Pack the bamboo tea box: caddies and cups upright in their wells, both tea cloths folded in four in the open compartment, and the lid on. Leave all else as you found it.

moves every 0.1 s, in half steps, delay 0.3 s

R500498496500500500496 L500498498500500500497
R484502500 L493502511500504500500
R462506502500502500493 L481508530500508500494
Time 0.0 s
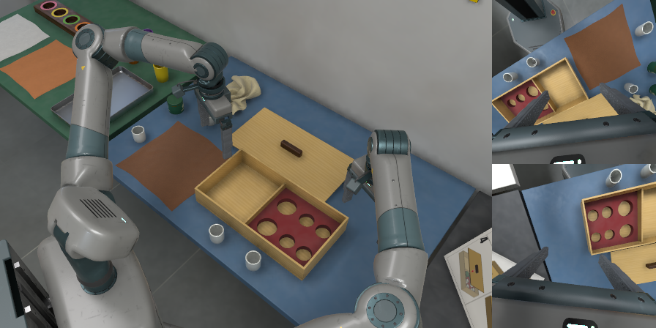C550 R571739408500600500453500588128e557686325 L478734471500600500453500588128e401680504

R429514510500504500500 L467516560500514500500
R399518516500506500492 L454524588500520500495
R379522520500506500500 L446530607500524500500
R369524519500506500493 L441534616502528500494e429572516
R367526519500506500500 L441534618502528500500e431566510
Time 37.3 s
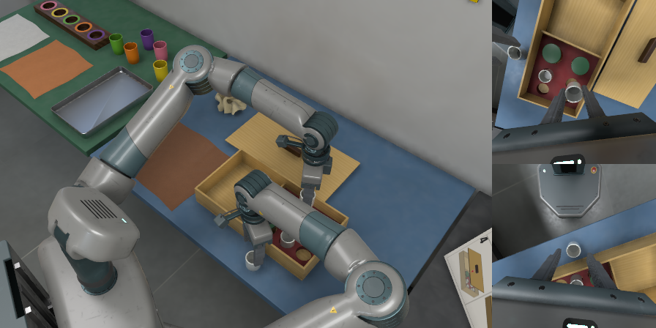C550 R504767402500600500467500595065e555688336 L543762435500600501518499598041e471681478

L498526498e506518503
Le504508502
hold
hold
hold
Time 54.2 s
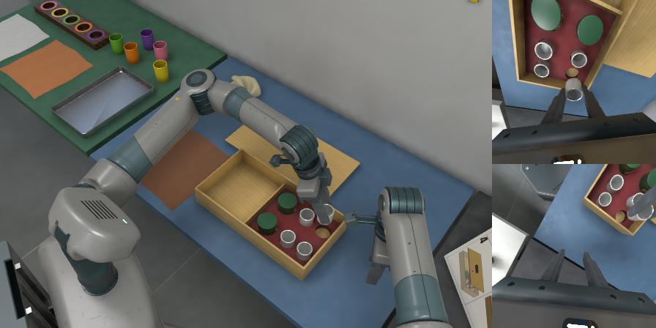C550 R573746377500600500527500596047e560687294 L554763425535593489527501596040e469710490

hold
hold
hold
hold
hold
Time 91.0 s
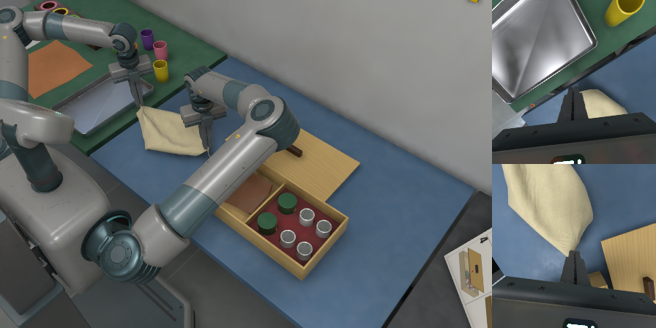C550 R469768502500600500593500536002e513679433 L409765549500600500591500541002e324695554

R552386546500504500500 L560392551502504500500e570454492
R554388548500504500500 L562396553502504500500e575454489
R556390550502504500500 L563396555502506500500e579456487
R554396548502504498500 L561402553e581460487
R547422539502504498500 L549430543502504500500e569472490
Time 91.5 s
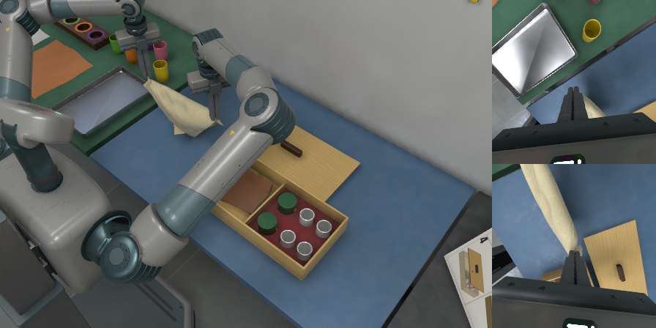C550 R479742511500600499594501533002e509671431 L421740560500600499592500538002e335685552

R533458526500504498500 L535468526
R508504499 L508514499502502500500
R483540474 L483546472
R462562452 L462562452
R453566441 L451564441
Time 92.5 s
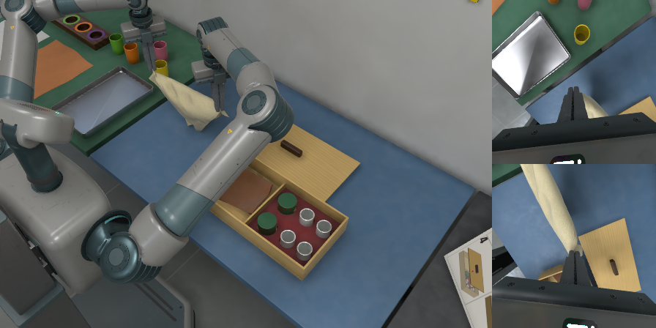C550 R477744508501600500595499531002e510670429 L420744556500600501593499536002e335685553

R453574443500500502500 L453572443e460532505
R453574443 L453572443
R453574441 L453572443
R453572443 L455572443
R453572443 L453572443
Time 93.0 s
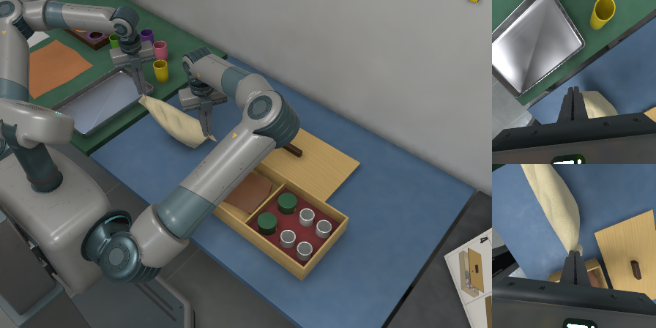C550 R467759496501600500595499531002e513672427 L410759545500600500593500536002e325692553

R453574443 L453574443
R455572443 L453572445
R458566446e495516523 L458566448
R464556454 L464556454
R474538469 L476536469
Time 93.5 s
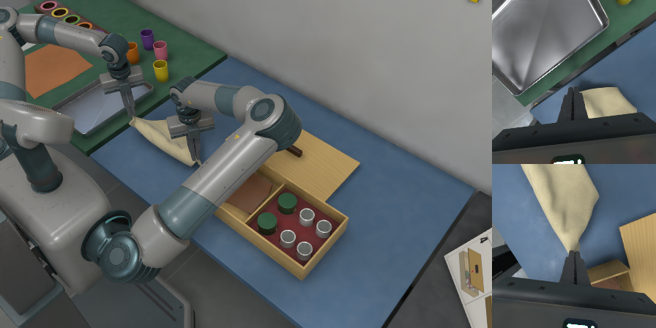C550 R458774485500600500595500531002e514676429 L401775534500600500593500536002e319699554

hold
L495504493
R500500496
hold
hold
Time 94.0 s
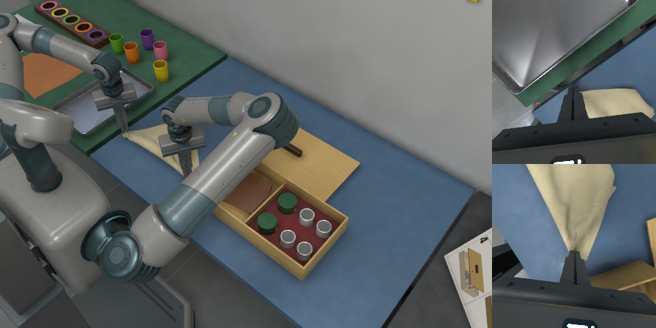C550 R453782479500600500595500531002e513677432 L396782528500600500593500536002e316703554

R500498498500500500525
R502496498
hold
R502492498
R500474498
R500450498
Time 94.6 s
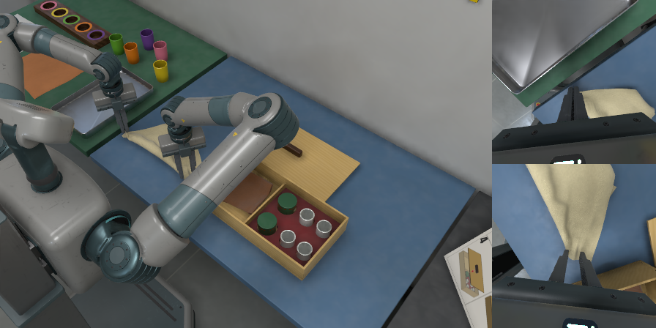C550 R453782479500600500595500531027e513677432 L396782528500600500593500536002e316703554

R498418504
R498398516500502500500
R493406547500504500500e474462499
R489430580500506500503
R486462606500508500500
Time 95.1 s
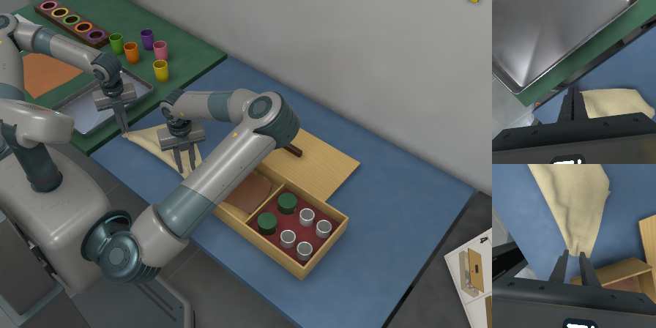C550 R453771480500600500595500531027e512672428 L396782528500600500593500536002e316703554

R486482620500508500500
R484494625500510500500
R484498627502510500503
R484498627502510500500
R484498627504510500500
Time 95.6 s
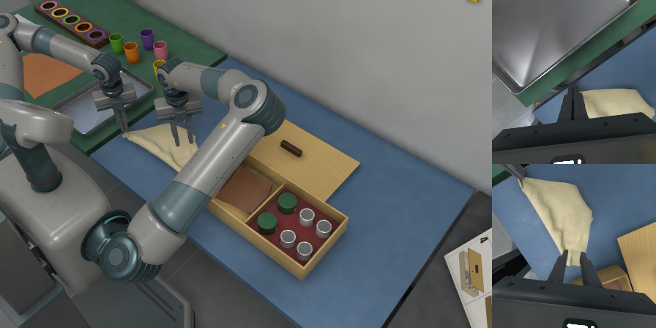C550 R450762501500600499597501526030e503672439 L396782528500600500593500536002e316703554

R484498627502508498500
R484500623504508498503
R486500606502508500500
R490500584
R496498551502504500500
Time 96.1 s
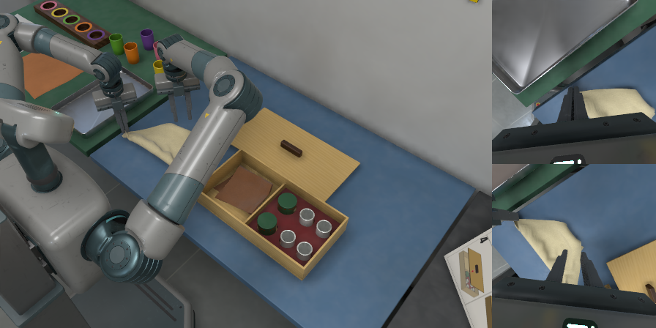C550 R447762527500600499598500519036e490679455 L396782528500600500593500536002e316703554

hold
hold
R500498498
hold
R500498498502500500500
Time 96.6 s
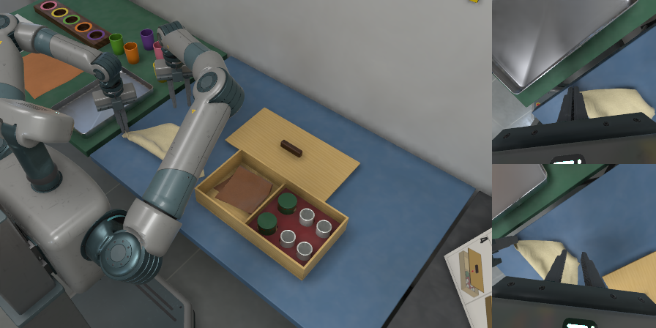C550 R446762538500600499599500516036e483684462 L396782528500600500593500536002e316703554

hold
hold
L487492489496500498500
L472486481492500497500e456502487
L454478471487500493500
L448478466483500494500
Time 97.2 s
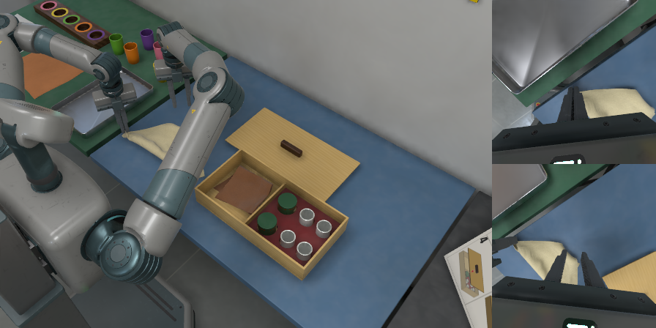C550 R446762538500600500599500516036e483683462 L396782528500600500593500536002e316703554

L445480462483500494500
L445488462481500494500
L443494462483500494500
L443502460483500494500
L445504462483500496500
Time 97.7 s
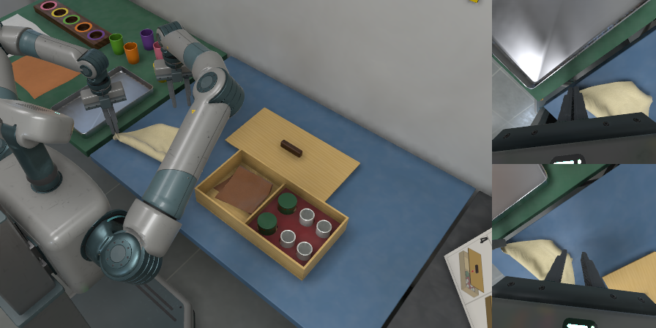C550 R446762538500600500599500516036e483683462 L387779523504599490593499536002e300707549

L454506465485500496500
L469504475490500497500
hold
hold
hold
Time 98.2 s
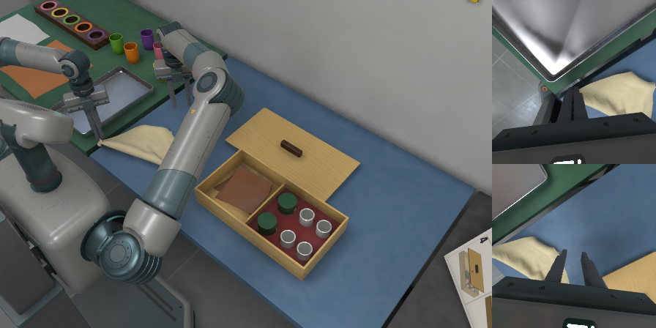C550 R446762538500600500599500516036e483684462 L376779516508597479593500536002e286715542

hold
hold
R473504493504494500500e489496505 L500498498494500497500
R444510488506488501500e485494506 L500500498485500494500
R407520482510480503500e477492509 L500502498473500489500
R381524478513476505500 L500504498464500486500
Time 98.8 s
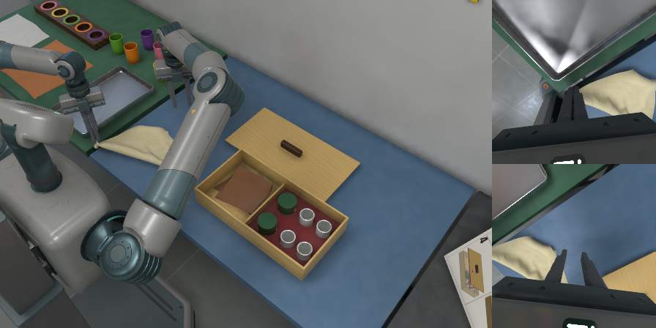C550 R446762538500600500599500516036e483683462 L375780515509597477593500536002e285715542

R366528475515472506500 L500504498460500484500
R360530474515470506500 L500504498460500484500
R360530474517470506500 L500502498466500486500
R362528474515470506500 L502500498472498487500
R378524476513474507500 L502500498483498492500
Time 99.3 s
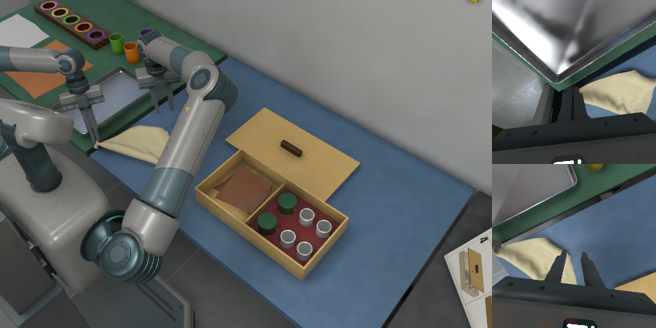C550 R425767535497600508595500531036e477682464 L374781515516589457593500536002e278721537

R403520479511480507500
R440512487507488505500
hold
hold
hold
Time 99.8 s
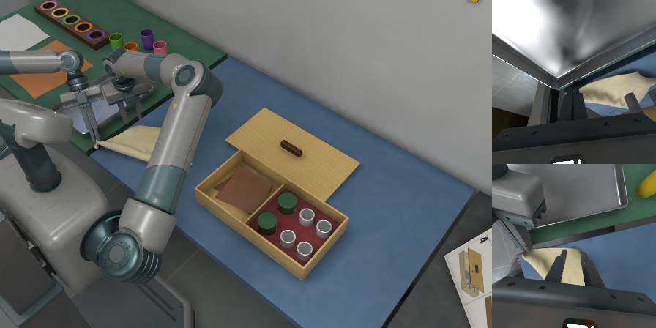C550 R401773531492598516588500548036e469682468 L375781515522580444593499536002e276723536

hold
R500524498
R498548500
R498568500500498500500
R498564500
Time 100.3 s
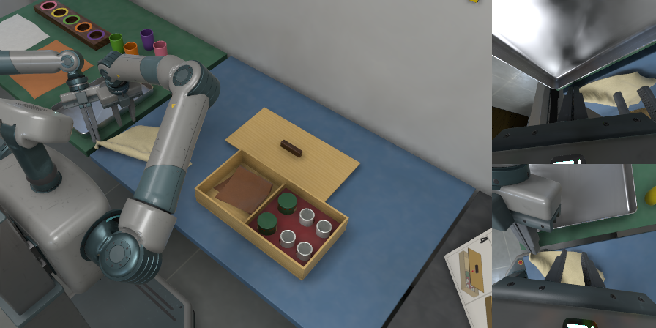C550 R398775530490598517587500549036e468683468 L375781515522580444593499536002e277723536

R498544498
R500522498502500500464 L500496498
R500504498
hold
hold
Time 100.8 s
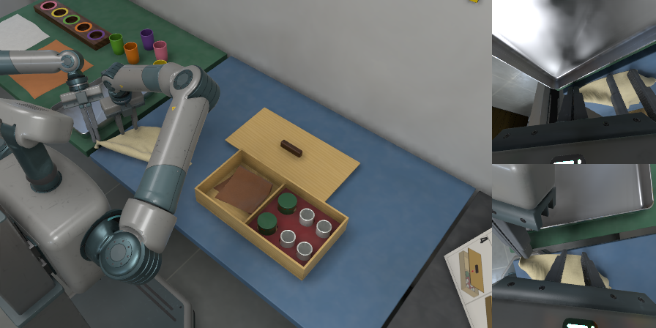C550 R398784531490598516587500550025e468689471 L375781515522580444593500536002e277722536

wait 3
R508480503 L506478499
R517456506e505478489 L517456504498502500500
R534428512 L536430512
R548408515 L550414516e554454536
R563402519 L565408521e567448543
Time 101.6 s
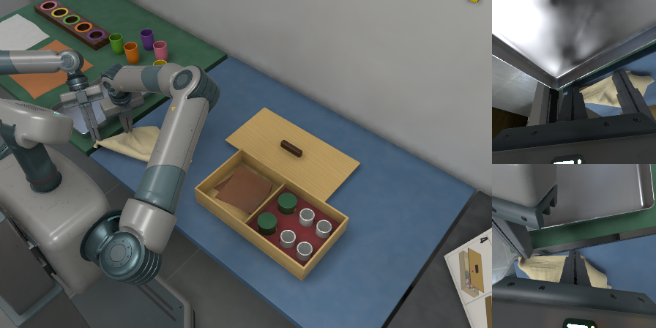C550 R398783531490598517587500550002e468688470 L375780515523580445593499537002e277722537

R571404522 L573410524
R577412523 L579414523
R579418523 L581420523500500500500
R573430520 L573432520
R558444515 L560444515
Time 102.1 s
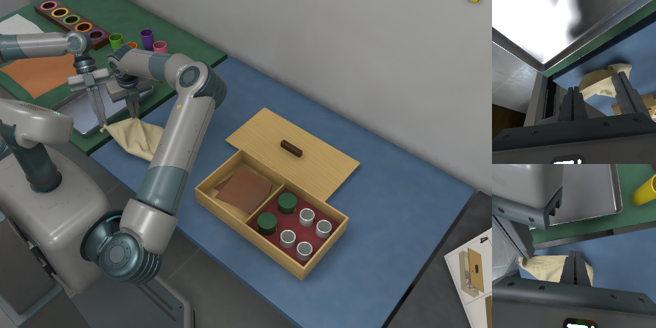C550 R410764535490598517587500550002e475680464 L388762520522580444593500536002e290712545

R537464508 L537464508
hold
hold
hold
hold
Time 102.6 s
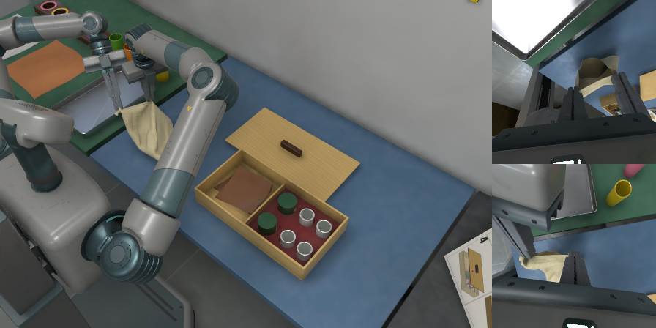C550 R421754539490598517587500550002e480678461 L399751524521580444593500536002e301706549

hold
hold
hold
hold
hold
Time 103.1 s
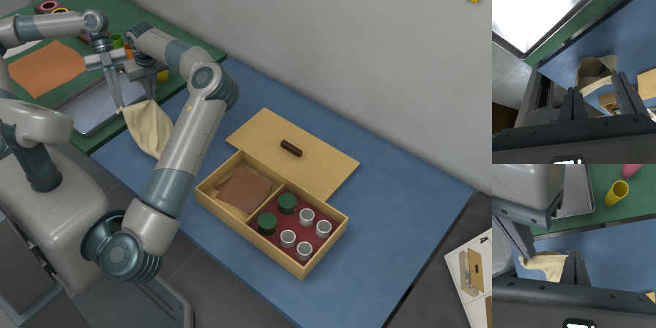C550 R421754539490598517587500550002e480678461 L399751524522580444593500536002e301706549

hold
R514502515 L514502515e517494506
R526504533 L526506533e529490511
R540508552 L540510554
R548510563 L548512563
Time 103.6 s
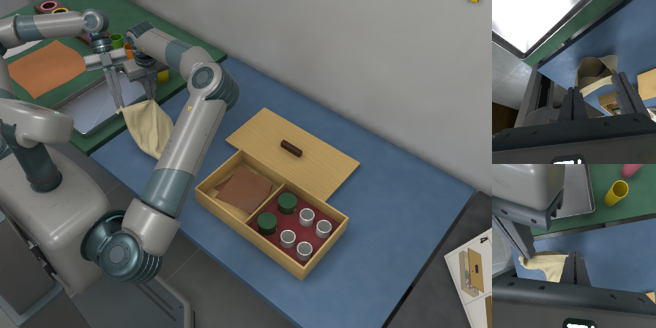C550 R421754539490598517587500550002e480678461 L399751524522580444593500536002e301706549

R552512566 L552514566
R548516565 L548516563
R532530549 L532532547e542506515
R509546525 L509548525e517514508
R479552494 L481554496
